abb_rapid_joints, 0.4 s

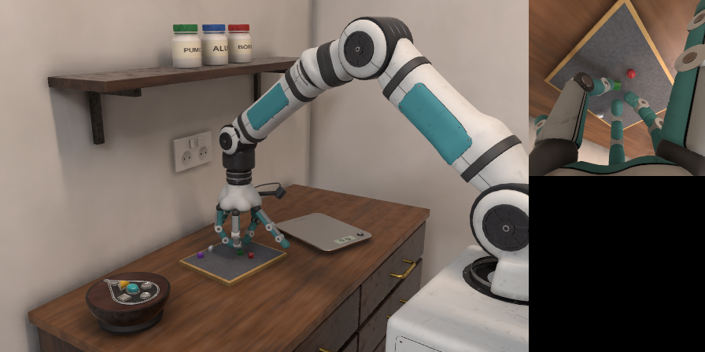R joints 5 42 84 1 54 -91, 674 -48 46, -1 1 -100, 8 100 1, 23, tips 0 -19 146, 113 -37 129, 11 15 147, -11 16 146, -113 -37 129. Torso joints 623. Base. Camera -101 784 540, 62 -74 -28, -77 -64 -1
MoveAbsJ [4.7,42.2,83.9,0.7,54.3,-90.6], vmax, fine, tool0;
g_MoveTo 22.6;
Set_thumb [0.0,-19.3,146.2];
Set_index [113.1,-36.9,128.9];
Set_middle [11.2,15.4,146.8];
Set_ring [-11.3,15.9,146.1];
Set_little [-112.6,-36.9,129.3];
Set_torso [623.1];
Set_base [0.0,0.0,0.0];

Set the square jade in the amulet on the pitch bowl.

MoveAbsJ [4.8,43.2,84.3,0.4,52.6,-90.6], vmax, fine, tool0;
g_MoveTo 22.9;
Set_index [113.2,-36.8,129.1];
Set_middle [11.2,15.3,146.9];
Set_ring [-11.3,15.8,146.2];
Set_little [-112.5,-37.0,129.4];
Set_base [0.2,0.1,0.0];
